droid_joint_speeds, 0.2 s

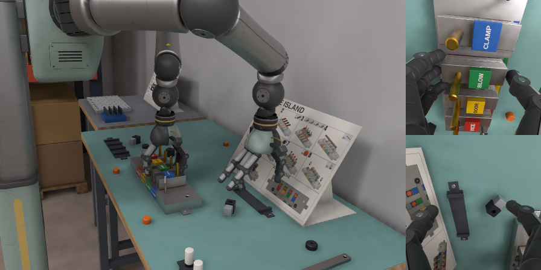R joints 101 67 -122 103 -67 -1 -55, 465 -420 118, 0 1 -100, -100 0 0, 93, tips 0 -58 145, 23 103 129, 0 52 146, -23 102 129. L joints 89 -21 -117 95 -63 -3 -154, 300 -152 65, 0 0 -100, -100 -2 0, 88, tips 0 54 145, 23 -45 147, 0 -51 147, -23 -43 147. Torso joints 871. Base. Camera -54 -1141 534, 41 85 -32, 90 -43 4

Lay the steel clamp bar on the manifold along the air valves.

[-0.15, 0.56, 0.05, -0.19, 0.06, -0.05, 0.80, 0.40, 0.000, 0.022, 0.001, 0.000, 0.000, 0.000, 0.000, -0.039, -0.020, 0.000, 0.000, 0.000, 0.10, 0.03, 0.10, 0.09, -0.07, 0.05, 0.06, 0.16, 0.000, 0.026, 0.000, 0.000, -0.045, 0.001, 0.000, -0.037, 0.001, 0.000, -0.052, 0.001, -0.010, 0.000, 0.000, 0.00]
